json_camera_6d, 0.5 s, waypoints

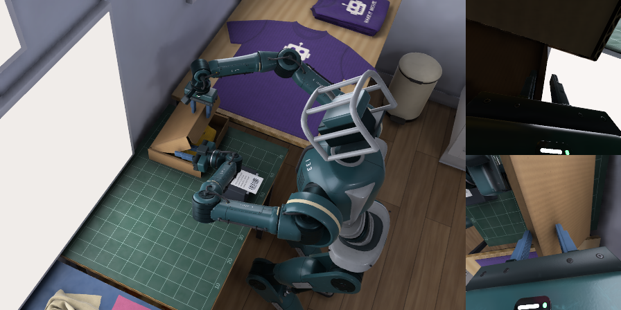R -118 -160 1860, -4 61 79, -92 -33 20, 48. L -193 -19 1838, -93 -24 26, -35 76 -54, 28. Base. Camera 1579, 6 -61 -79
{"right": {"position": [-0.118, -0.160, 1.860], "rotation": [-0.380, 0.725, -0.574, -0.924, -0.326, 0.200], "gripper": 0.048}, "left": {"position": [-0.193, -0.019, 1.838], "rotation": [0.073, 0.600, 0.796, -0.347, 0.764, -0.544], "gripper": 0.028}, "base": [0.000, 0.000, 0.000]}

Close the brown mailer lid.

{"right": {"position": [-0.118, -0.160, 1.861], "rotation": [-0.381, 0.725, -0.574, -0.924, -0.327, 0.201], "gripper": 0.047}, "left": {"position": [-0.141, 0.002, 1.820], "rotation": [0.089, 0.608, 0.789, -0.364, 0.757, -0.542], "gripper": 0.028}, "base": [0.000, 0.000, 0.000]}
